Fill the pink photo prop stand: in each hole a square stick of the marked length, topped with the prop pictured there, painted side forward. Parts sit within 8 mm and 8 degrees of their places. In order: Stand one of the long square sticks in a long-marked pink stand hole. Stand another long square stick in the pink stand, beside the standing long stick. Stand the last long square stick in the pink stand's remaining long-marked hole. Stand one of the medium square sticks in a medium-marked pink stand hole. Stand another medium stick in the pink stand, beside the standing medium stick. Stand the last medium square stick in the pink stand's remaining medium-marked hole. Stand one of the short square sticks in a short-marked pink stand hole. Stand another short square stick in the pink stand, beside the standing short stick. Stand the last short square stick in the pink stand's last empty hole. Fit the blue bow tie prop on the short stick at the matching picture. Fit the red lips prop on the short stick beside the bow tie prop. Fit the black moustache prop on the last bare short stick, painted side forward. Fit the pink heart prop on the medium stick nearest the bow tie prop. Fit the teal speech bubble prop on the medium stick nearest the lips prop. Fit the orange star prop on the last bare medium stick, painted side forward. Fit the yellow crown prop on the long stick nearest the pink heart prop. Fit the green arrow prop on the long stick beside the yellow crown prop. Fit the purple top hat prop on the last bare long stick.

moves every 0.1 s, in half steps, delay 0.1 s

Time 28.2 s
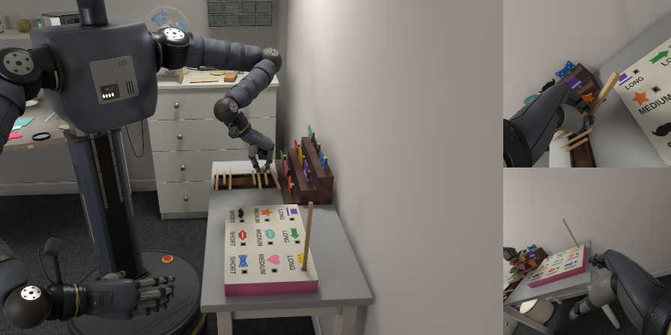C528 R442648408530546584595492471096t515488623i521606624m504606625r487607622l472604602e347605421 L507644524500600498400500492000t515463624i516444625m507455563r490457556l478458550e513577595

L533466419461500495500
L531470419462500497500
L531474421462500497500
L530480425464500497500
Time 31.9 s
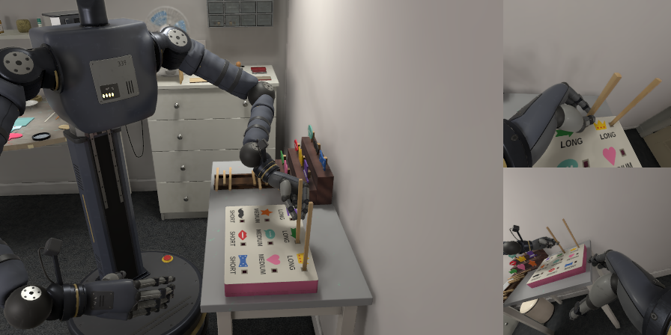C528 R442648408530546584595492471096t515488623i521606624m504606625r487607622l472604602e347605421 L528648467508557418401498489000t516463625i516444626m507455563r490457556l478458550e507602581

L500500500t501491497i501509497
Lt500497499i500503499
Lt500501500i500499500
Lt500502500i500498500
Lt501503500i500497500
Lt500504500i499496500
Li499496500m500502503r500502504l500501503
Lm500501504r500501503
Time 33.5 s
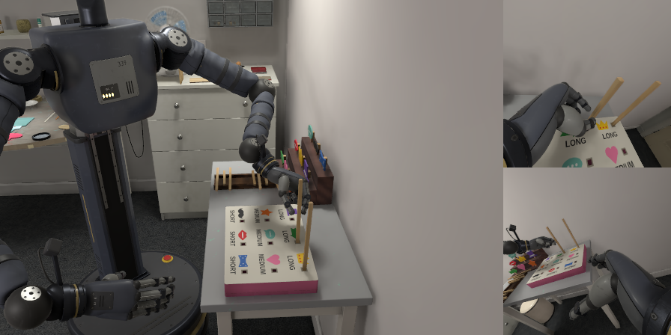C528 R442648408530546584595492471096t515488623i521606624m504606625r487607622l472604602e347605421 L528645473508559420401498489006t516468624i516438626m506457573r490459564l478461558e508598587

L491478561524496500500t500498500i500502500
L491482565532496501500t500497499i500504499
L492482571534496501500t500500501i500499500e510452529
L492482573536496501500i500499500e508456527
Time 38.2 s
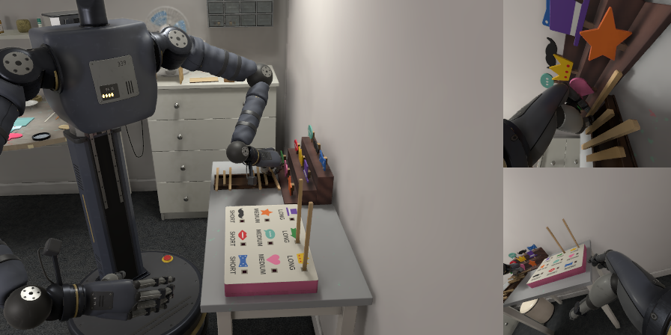C528 R442648408530546584595492471096t515488623i521606624m504606625r487607622l472604602e347605421 L517673572509580559404523483000t514462624i516443625m506457571r490460563l479461557e505592602

Lm500500497l501499498
Lm500500497r500500497l501499498
L501502506m500500497r500500497l500500498
L501492506
L502478504500500500500t502489496m500500497r500499498l500500498
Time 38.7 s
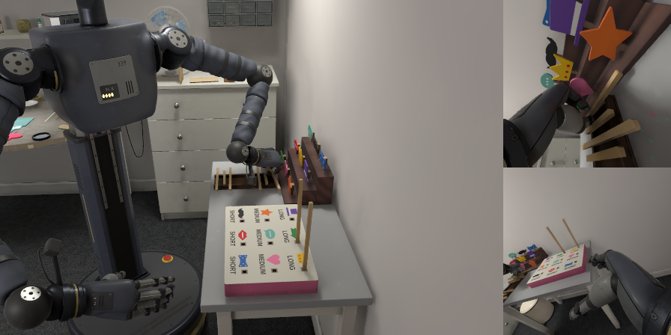C528 R442648408530546584595492471096t515488623i521606624m504606625r487607622l472604602e347605421 L517673572509580559404523483000t514462624i516444625m506456567r490460559l479460553e505592602

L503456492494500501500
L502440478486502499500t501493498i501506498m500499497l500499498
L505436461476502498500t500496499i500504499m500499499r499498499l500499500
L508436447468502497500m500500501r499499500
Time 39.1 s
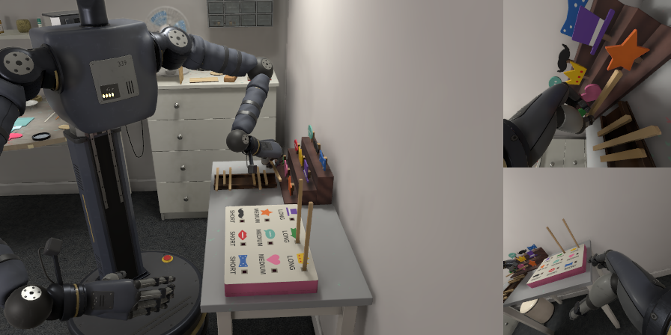C528 R442648408529546584595492471096t515488623i521606624m504606625r487607622l472604602e347605421 L517663569509584553404522483000t514462624i516443625m506456564r490459557l479459551e506587606

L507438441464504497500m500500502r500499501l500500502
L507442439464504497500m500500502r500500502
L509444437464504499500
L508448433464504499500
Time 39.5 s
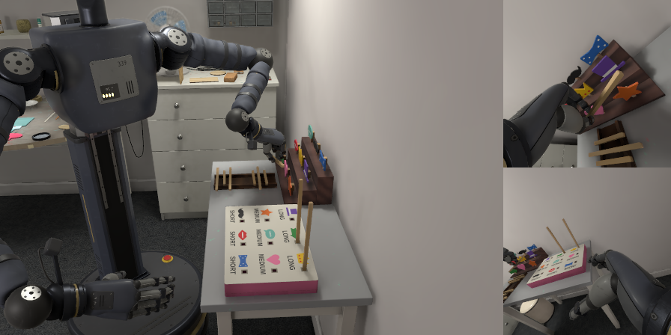C528 R442648408530546584595492471096t515488623i521606624m504606625r487607622l472604602e347605421 L519650555512595528404518480000t514463624i516443625m506456565r490458559l478459553e506580609

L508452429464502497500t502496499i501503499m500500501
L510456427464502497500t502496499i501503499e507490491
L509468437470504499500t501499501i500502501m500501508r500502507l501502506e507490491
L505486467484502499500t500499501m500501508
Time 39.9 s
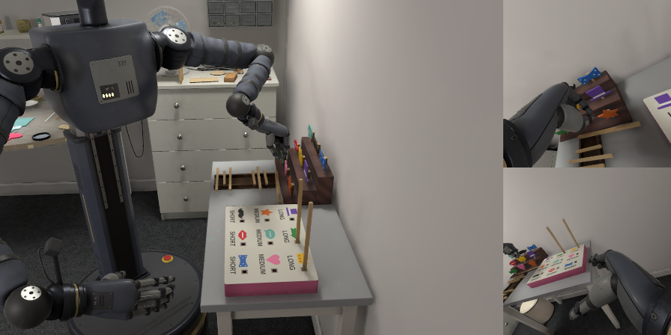C528 R442648408530546584595492471096t515488623i521606624m504606625r487607622l472604602e347604421 L521639537514599499403513478000t515459624i517446625m506456568r490459560l478460555e507577608

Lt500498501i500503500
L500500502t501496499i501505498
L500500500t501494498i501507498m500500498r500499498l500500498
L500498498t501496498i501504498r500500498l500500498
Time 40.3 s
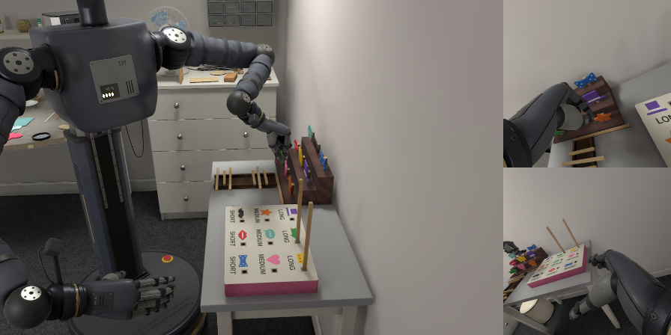C528 R442648408530546584595492471096t515488623i521606624m504606625r487607622l472604602e347604421 L522639536514599497404513477000t515459625i517448625m506457574r490460566l479461559e507577608

L501496494504502502500t501500499i500500499m500500499r500500499l500500499
L501496488508504503500t500505500i499494500m500500501r500500501l500500501
L502500480515504507500t500507500i499492500m500500502r500500502l500500502
L504510474519506508500
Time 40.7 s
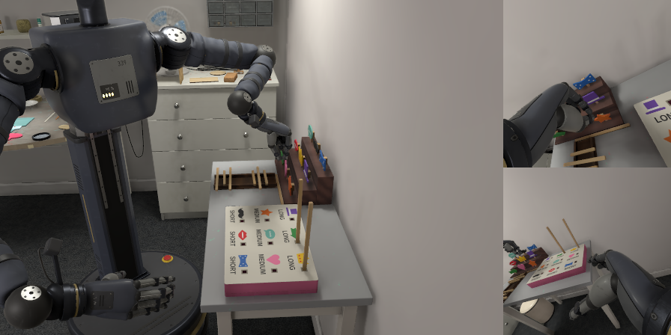C528 R442648409530546584595492471096t515488623i521606624m504606625r487607622l472604602e347604421 L522638534512599501403512480000t515462624i516445625m506457573r490460565l478461558e508577606

L506528471523506510500
L504548474525508510500
L504562472527510512500
L504572472529510512500
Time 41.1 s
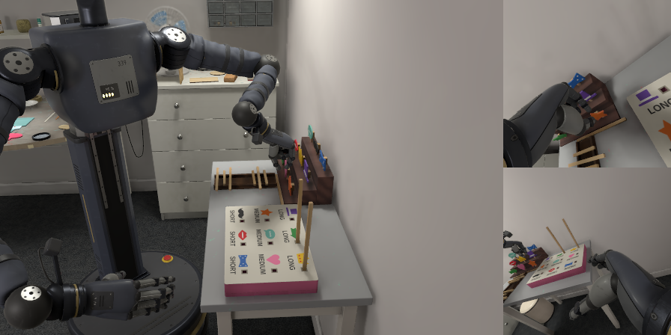C528 R442648408530546584595492471096t515488623i521606624m504606625r487607622l472604602e347604421 L522646529505598519401508487003t515466624i516440625m506456574r490460566l478461559e511583596

L504582474529508512500e502538432
L504582478525508510500e499534438
L503572484517506507500
L499558492508504503500
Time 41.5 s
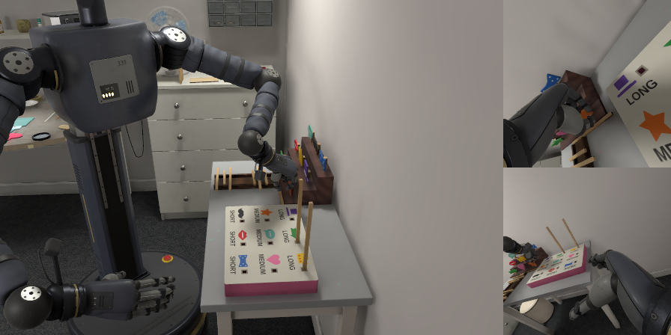C528 R442648408530546584595492471096t515488623i521606624m504606625r487607622l472604602e347604421 L523665524498592539400501494003t515466624i516440625m506456574r490460566l478461560e511594579

L500538496502502502500
L500520500
L500508500500500500500
hold
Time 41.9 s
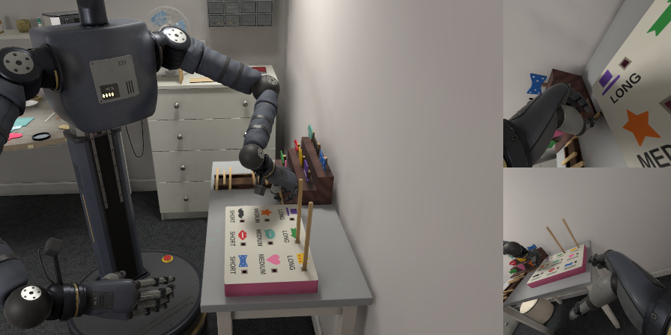C528 R442648408530546584595492471096t515488623i521606624m504606625r487607622l472604602e347604421 L523671523498591541400500495003t515466624i516440625m506456574r490460566l478461560e510596577

hold
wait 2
L500502500500500496500
L498508500499500494500
L496514502499500494500
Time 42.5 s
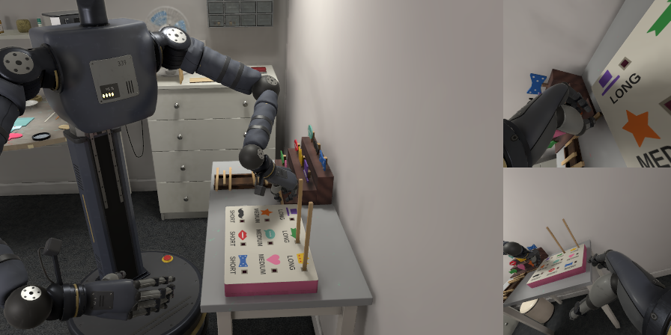C528 R442648408530546584595492471096t515488623i521606624m504606625r487607622l472604602e347604421 L523671523499591541400501495003t515466624i516440625m506456574r490460566l478461560e510597577

L498518502499500494500
L498518500502500496500
L498516500
L500510500
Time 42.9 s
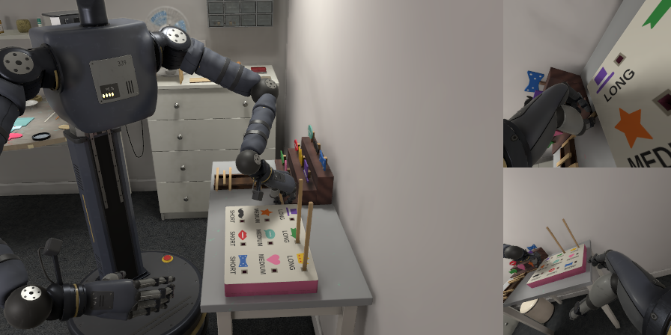C528 R442648408530546584595492471096t515488623i521606624m504606625r487607622l472604602e347604421 L523674523503591541400505495003t515466624i516440625m506456574r490460566l478461560e509599576

hold
hold
hold
L500500500
L500504500
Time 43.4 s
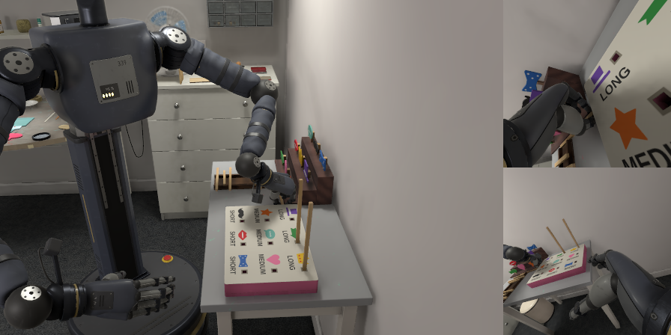C528 R442648408530546584595492471096t515488623i521606624m504606625r487607622l472604602e347604421 L523676523503591541400505495003t515466624i516440625m506456574r490460566l478461560e509599575

L500508500
L500508500
L500500502
hold
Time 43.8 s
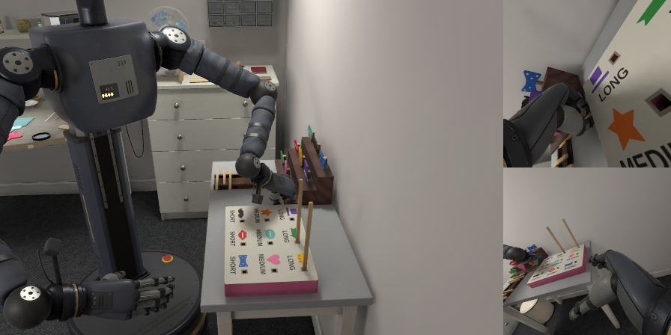C528 R442648408530546584595492471096t515488623i521606624m504606625r487607622l472604602e347604421 L523676523503591541400505495003t514466624i516440625m506456574r490460566l478461560e509600575

Lt502501500
hold
hold
Lt501501501
hold
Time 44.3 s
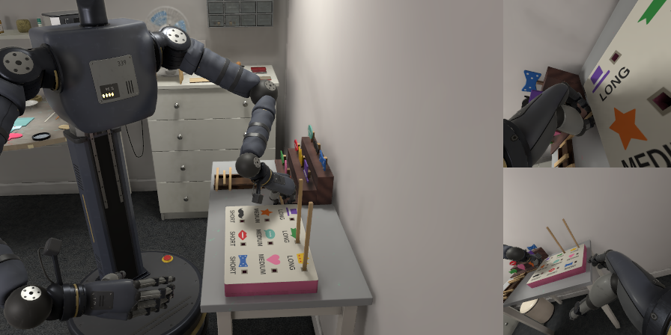C528 R442648408530546584595492471096t515488623i521606624m504606625r487607622l472604602e347604421 L523676523503591541400505495003t515466624i516440625m506456574r490460566l478461560e509600575

L498500500
L498498500t501496500i500504500
Lt500495500
Lt500495500i500504500
Lt500499500
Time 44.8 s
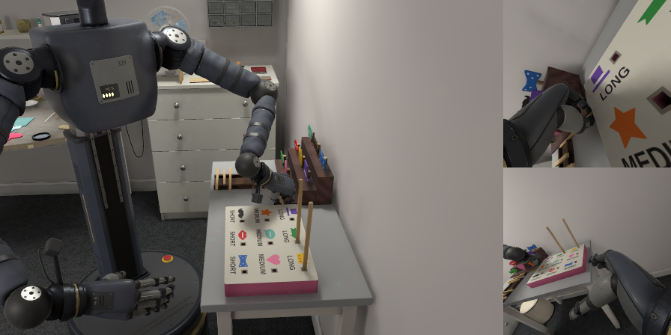C528 R442648408530546584595492471096t515488623i521606624m504606625r487607622l472604602e347604421 L523676523503591541400505495000t515464625i516442626m506456574r490460566l478461560e509600575

L500500500t501496498i501505498
Lt501491497i501509497m500500497r500500497l501500498
Lt501488496i502511496
Li502510496m500500497r500500497l501499497
Lm500500497r500500497
Lt501489496m500500497r500500497l501500498
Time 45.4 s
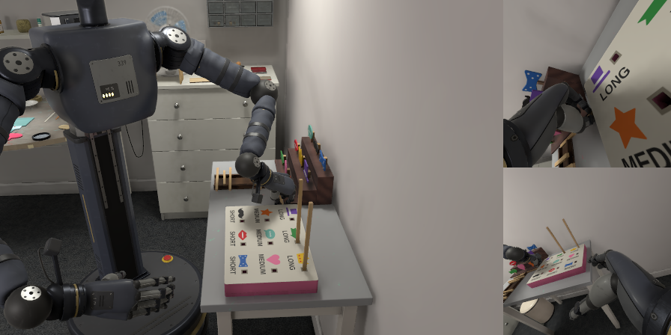C528 R442648408530546584595492471096t515488623i521606624m504606625r487607622l472604602e347604421 L523676523503591541400505495000t515462624i516444625m506456571r490460563l479461557e509600575

Lm500500497r500500497l500500498
L500498500m500500497r500500497l500500498
L500492500
L500484500t501493498i501507498m500500497r500499498l500499498
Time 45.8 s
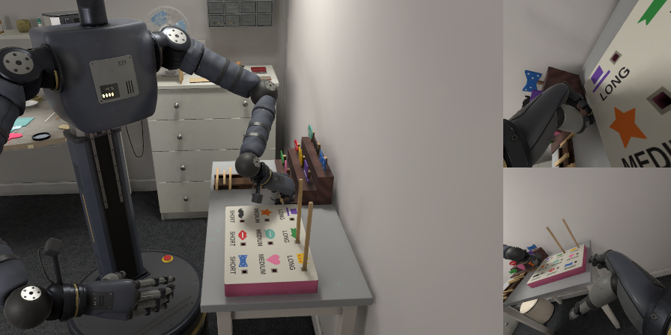C528 R442648408530546584595492471096t515488623i521606624m504606625r487607622l472604602e347604421 L523675523503591541400505495000t515462624i517444625m507456568r490460560l479460555e509600575

L500478500i500503499
L500472500t501496499i501504499m500499498l500499498
L500474502t500500501i500499501m500500509r500501508l500502507
L500484500t500499501i500500501
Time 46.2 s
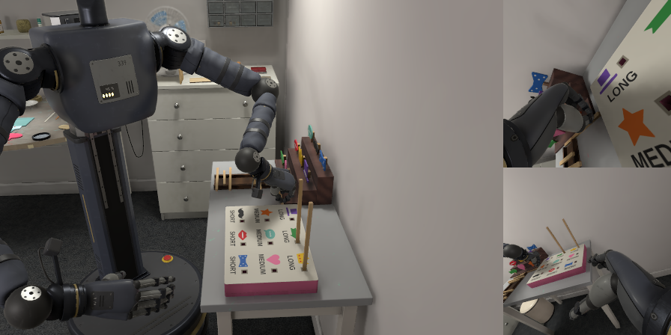C528 R442648408530546584595492471096t515488623i521606624m504606625r487607622l472604602e347604421 L523671523503591541400505495000t515459623i517447624m507456565r490459558l478459552e509598576

L500494500t500498501
L500498500i500503500
Lt500498499i500502499
L498500500t500498499i500502499
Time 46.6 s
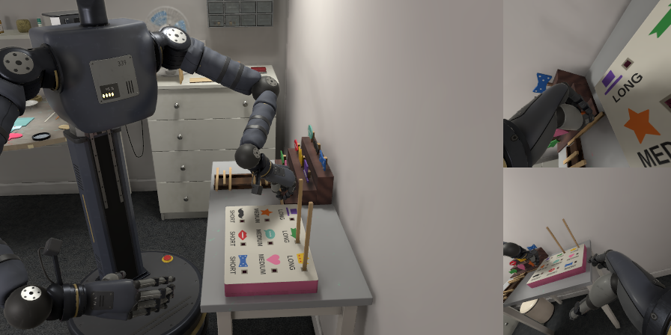C528 R442648408530546584595492471096t515488623i521606624m504606625r487607622l472604602e347604421 L523669523503591541400505495000t515459625i517446626m507456574r490460566l478461560e510597577

L494500499504500500500t500502499i499498499
L488498499506500501500t500509500i499492500
L480496498510500503500t500511500i499490500
L476496496512500503500
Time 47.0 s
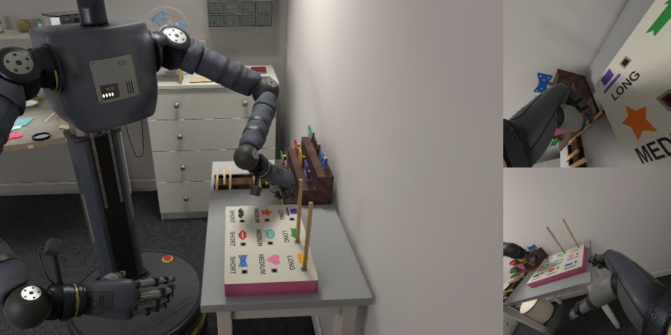C528 R442648408530546584595492471096t515488623i521606624m504606625r487607622l472604602e347604421 L521668523502590544400505495000t515463624i516442625m507456574r490460566l478461560e510598575

L482498498510500501500t500505500
L490498499506500501500
hold
hold
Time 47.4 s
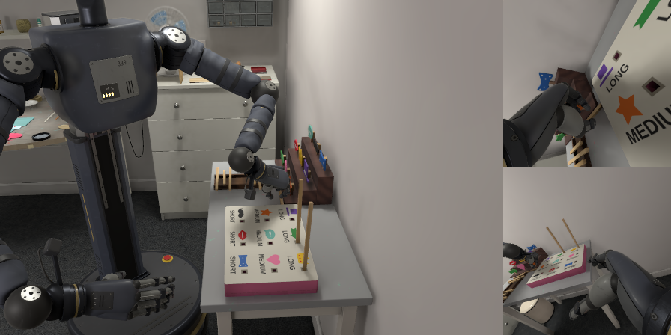C528 R442648408530546584595492471096t515488623i521606624m504606625r487607622l472604602e347604421 L517668523501587550400504496009t515470624i515436625m507456574r490460566l478461560e509599572

hold
Li499498501
Lt500508502i499490502
Lt500522502i499476502
Lt500534500i499467499
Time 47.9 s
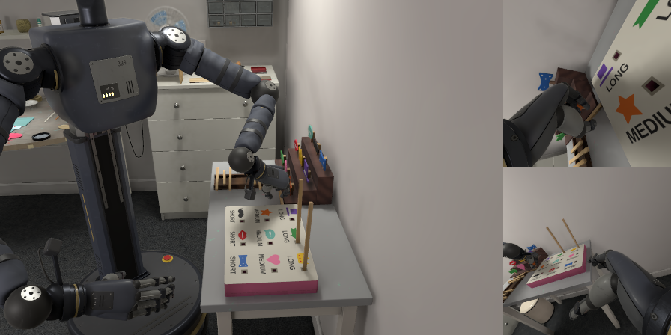C528 R442648408530546584595492471096t515488623i521606624m504606625r487607622l472604602e347604421 L517668523501587550400503496023t515479626i514425627m507456574r490460566l478461560e509599572

Lt501533497i501469496
hold
Lt500511498i501492498
hold
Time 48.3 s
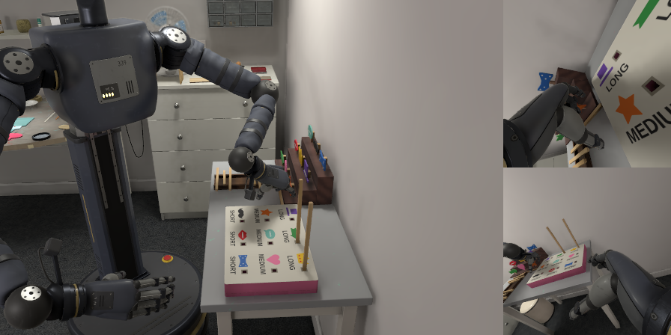C528 R442648408530546584595492471096t515488623i521606624m504606625r487607622l472604602e347604421 L517668523501587550400503496070t515511623i515395623m507456574r490460566l478461560e509599572

hold
Lt500497501i500504501
Lt500489502i500516501
Lt500486501i500517497
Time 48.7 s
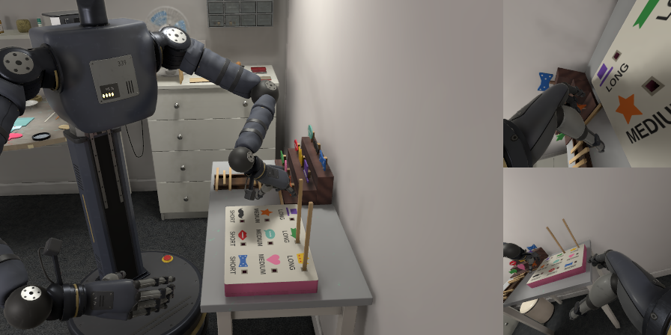C528 R442648408530546584595492471096t515488623i521606624m504606625r487607622l472604602e347604421 L517668523501587550400503496065t515509624i515401625m507456574r490460566l478461560e509599572

Lt500488500i500514492
Lt500492496i501513483
Lt500491491i501511487
Lt501488483i501510492
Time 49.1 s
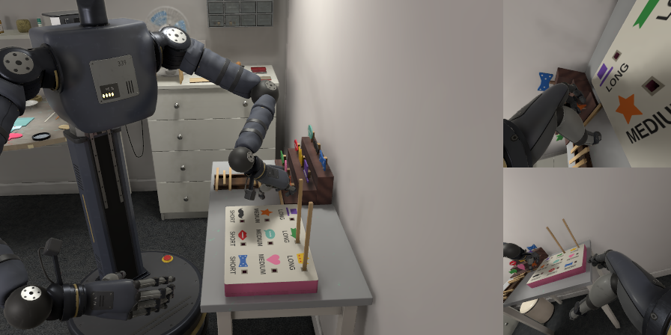C528 R442648408530546584595492471096t515488623i521606624m504606625r487607622l472604602e347604421 L517668523501587550400503495042t515495623i516420612m507456574r490460566l478461560e509599572

Lt501490486i501510498
Lt501489491i501512500
Lt501490497i501505500
Lt501490499i501504500
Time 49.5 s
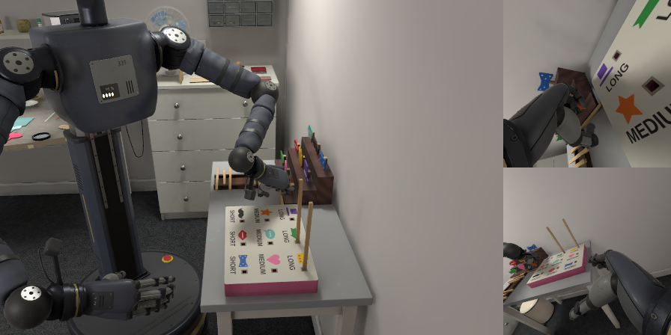C528 R442648408530546584595492471096t515488623i521606624m504606625r487607622l472604602e347604421 L517668523501587550400503495021t517481607i517433608m507456574r490460566l478461560e509599572

Lt501491499
Lt499503499i500503499m500500499r500499499l501500499
Li500501500m499500500r500499500l501500500
Lt500499500
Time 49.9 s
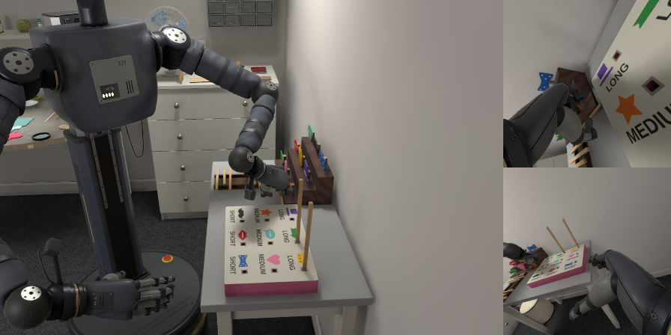C528 R442648408530546584595492471096t515488623i521606624m504606625r487607622l472604602e347604421 L517668523501587550400503495014t517475606i518436608m507456574r490460566l479461559e509599572

Lt501497500m500500501
hold
Lt501496500
Lt500499500i500502499
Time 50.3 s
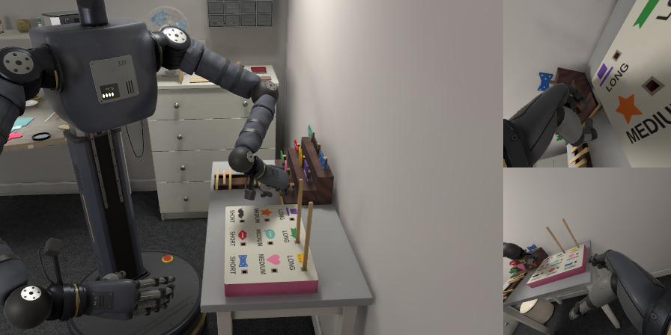C528 R442648408530546584595492471096t515488623i521606624m504606625r487607622l472604602e347604421 L517668523501587550400503496012t517473606i518436608m506456574r490459566l479461560e509599572

Li499500500
Lt500500499i500501499
L502504500t500499500i500499500
L506508501i500501500
L508510503t500497499i500503499m500500498r500500498l500499498
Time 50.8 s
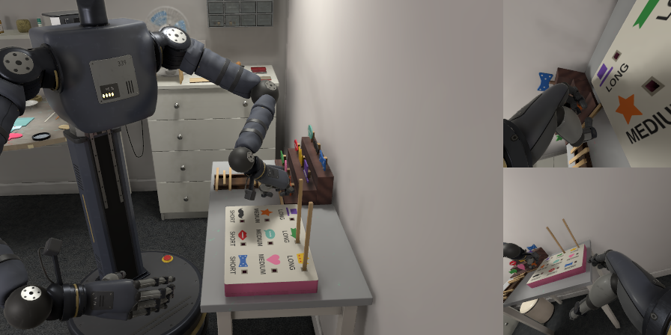C528 R442648408530546584595492471096t515488623i521606624m504606625r487607622l472604602e347604421 L518668523501587550400503495010t517471606i518436607m506456575r490459566l479461560e509599572

L510512505t500499500i500500501m500501500r500501500l500499500
L510514505i500499500
L510514505m500500501r500500501l500500501
L510512505
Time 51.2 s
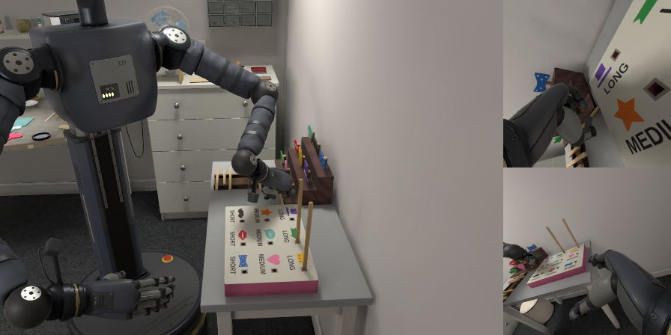C528 R442648408530546584595492471096t515488623i521606624m504606625r487607622l472604602e347604421 L520671524501587550400503496008t517470606i518436608m506457574r490460566l479460559e509600573

L510514503
L510514503
L508510503
L506506503
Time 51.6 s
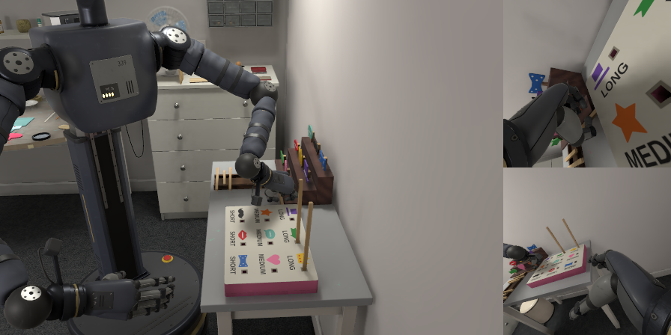C528 R442648408530546584595492471096t515488623i521606624m504606625r487607622l472604602e347604421 L522674525501587550400503495009t517470606i518436607m507456574r490460566l479461560e508600573

hold
hold
hold
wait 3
L500508500498498502500
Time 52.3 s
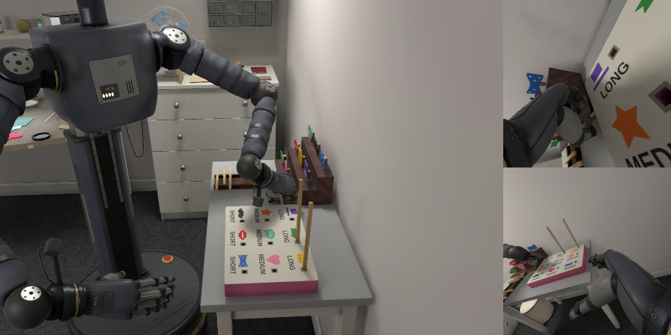C528 R442648408530546584595492471096t515488623i521606624m504606625r487607622l472604602e347604421 L523674525501587550400503496009t517470606i518436607m507456574r490460566l479461560e508600573

L502514500496498504500
L500518502
L500516502498500502500
L500516500
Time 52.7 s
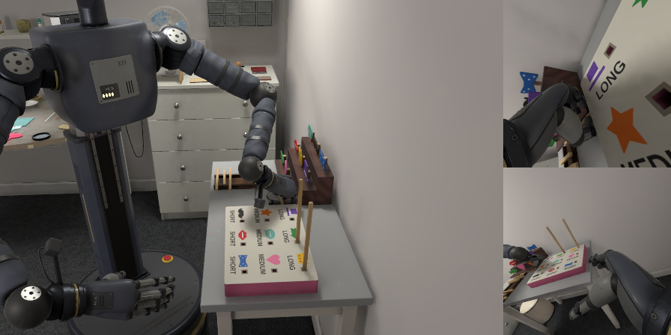C528 R442648408530546584595492471096t515488623i521606624m504606625r487607622l472604602e347604421 L523678525498588548400501495009t517470606i518436607m507456574r490460566l479461560e508601574

L500512500
L498508500
L500502500
hold
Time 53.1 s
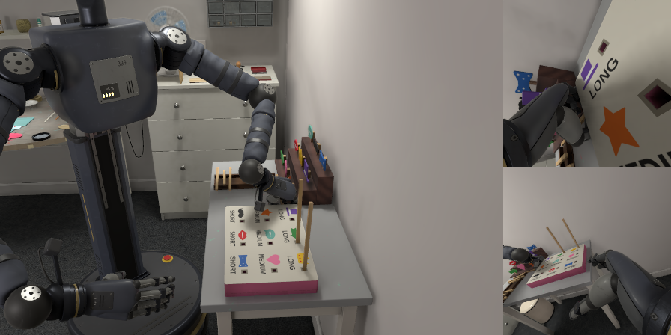C528 R442648408530546584595492471096t515488623i521606624m504606625r487607622l472604602e347604421 L523680525498588548400501495009t517470606i518436607m507456574r490460566l479461560e507602573

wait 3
L500500500
hold
L500502500
hold
L500502500
hold
hold
Li500500501
L498502500
Lt500500501
hold
hold
Lt500495500i500505500
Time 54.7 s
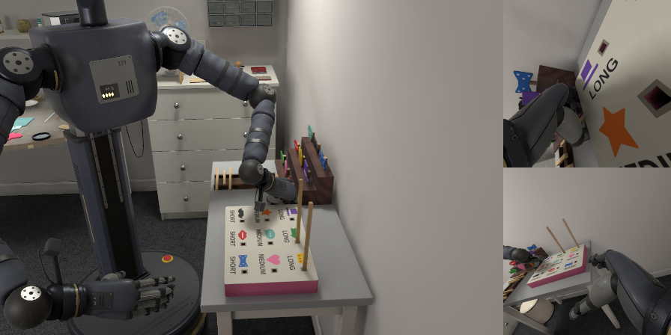C528 R442648408530546584595492471096t515488623i521606624m504606625r487607622l472604602e347604421 L523680525498588548400501495008t517470606i518436608m507456574r490460566l479461560e507602573

hold
L500502500
Li500505500
hold
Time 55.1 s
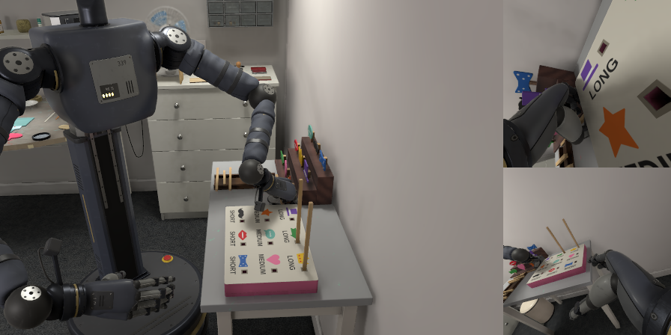C528 R442648408530546584595492471096t515488623i521606624m504606625r487607622l472604602e347604421 L523680525498588548400501495002t517465606i518440608m507456574r490460566l479461560e507602573

Lt500499500i500505500
Lt500498500i500505500
Lt500501499i500501499
Lt501498498i501502498m500500498r500500498l500500498
L498502502i501503498m500500497r500500497
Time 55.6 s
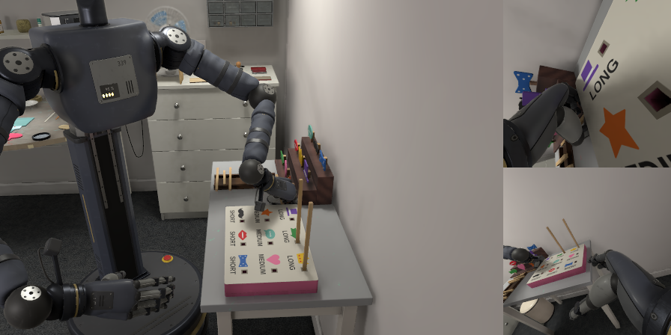C528 R442648408530546584595492471096t515488623i521606624m504606625r487607622l472604602e347604421 L523680525498588548400501495000t517465606i519444607m507456574r490460566l479461559e507602573

Li500502499m500500497l501500497
Lm500500497r500500497
Lt500499500i500501500m500500497r500500497l500500498
Lm500500497l500500498
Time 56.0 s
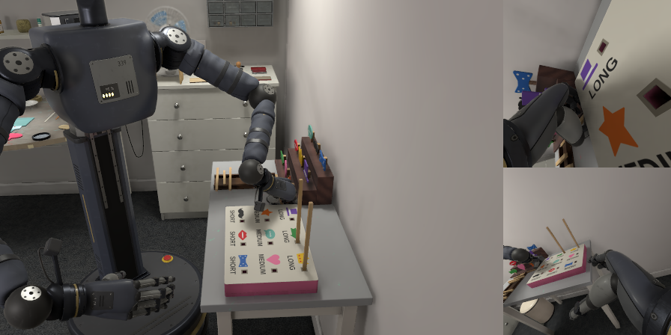C528 R442648408530546584595492471096t515488623i521606624m504606625r487607622l472604602e347604421 L523680525498588548400501495000t518465606i519444607m507456570r491460562l479460556e507602573

Lr499499498l500499498
L500498500i500502500
L500494500
L502488500
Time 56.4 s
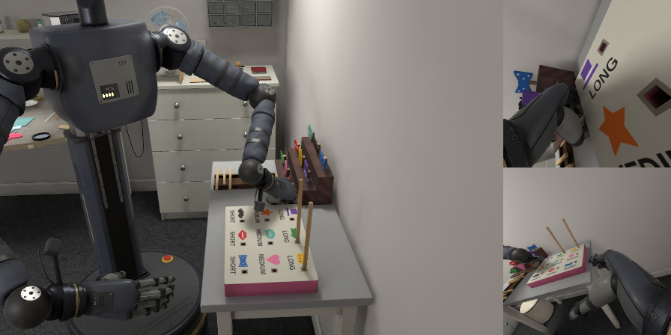C528 R442648408530546584595492471096t515488623i521606624m504606625r487607622l472604602e347604421 L523680525498588548400501495000t518465606i519444608m507456568r490459560l479459554e507602573

L500482500
L500482500t500497499
L500482500
L500482502
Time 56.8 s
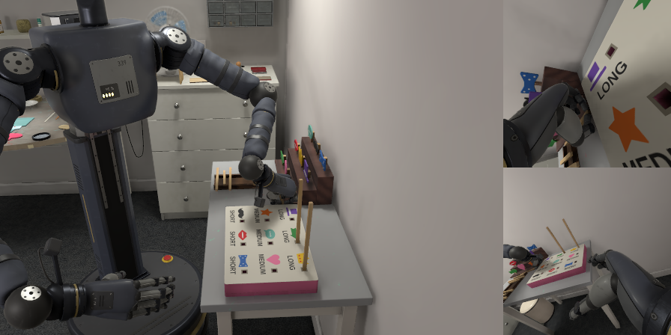C528 R442648408530546584595492471096t515488623i521606624m504606625r487607622l472604602e347604421 L523676525498588548400501495000t517465606i519444608m507456568r490459560l479459554e508601574

L500482500
L500484500
L500486500
L500490500
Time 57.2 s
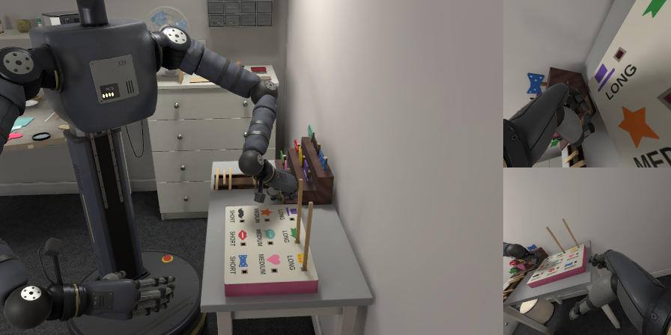C528 R442648408530546584595492471096t515488623i521606624m504606625r487607622l472604602e347604421 L523672525498588548400501495000t517465606i519444608m507456568r490459560l479459554e509599575

hold
hold
hold
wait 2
L500494500496500500500
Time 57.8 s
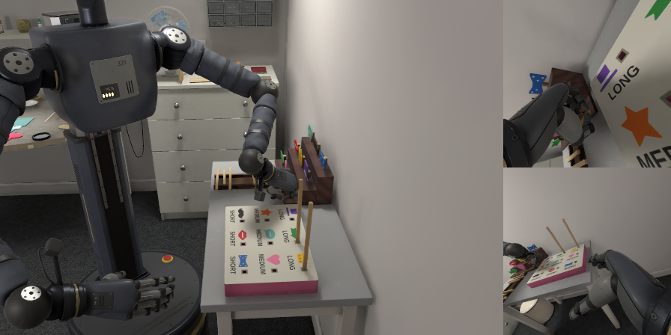C528 R442648408530546584595492471096t515488623i521606624m504606625r487607622l472604602e347604421 L523671525498588548400501495000t517465606i519444608m507456568r490459560l479459554e509599575

L500486498492502499500
L498478498488502499500
L498472496486502501500
L492472499484506501500
